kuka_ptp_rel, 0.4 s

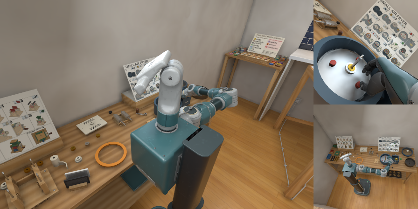R joints 89 98 -109 81 135 -31 -56, 448 -577 74, 20 3 -98, 96 16 21, 25, tips 15 28 124, 24 69 126, 6 69 125, -10 40 66, -22 39 60. Torso joints 680. Base. Camera -228 351 815, 57 -61 -55, -71 -70 5

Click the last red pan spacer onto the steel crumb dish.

PTP_REL {A1 -0.37, A2 0.57, A3 2.08, A4 0.74, A5 -2.68, A6 -1.00, A7 2.61}
GRIP(30.3)
SET_thumb({thumb_x -0.1, thumb_y -1.8, thumb_z 0.9})
SET_base({forward 0.0, left 0.1, turn_left 0.06})
